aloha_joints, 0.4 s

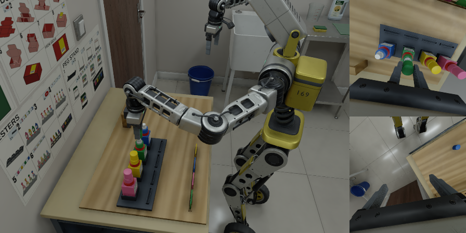R joints 132 32 -109 103 -55 87 -115, 389 -109 295, 0 0 -100, 0 100 0, 110. L joints 81 68 -66 74 82 -104 23, 461 488 176, 0 0 -100, -31 95 0, 28. Torso joints 440. Base. Camera 19 1125 899, 32 -70 -64, -90 -43 2
[1.408, 1.180, -1.157, 1.289, 1.434, -1.807, 0.398, 0.25, 2.302, 0.552, -1.904, 1.800, -0.960, 1.527, -2.013, 1.00, 0.440, 0.000, 0.000, 0.000]

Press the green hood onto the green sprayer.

[1.378, 1.185, -1.161, 1.296, 1.435, -1.774, 0.401, 0.14, 2.302, 0.552, -1.904, 1.800, -0.960, 1.527, -2.013, 1.00, 0.440, 0.000, 0.000, 0.000]
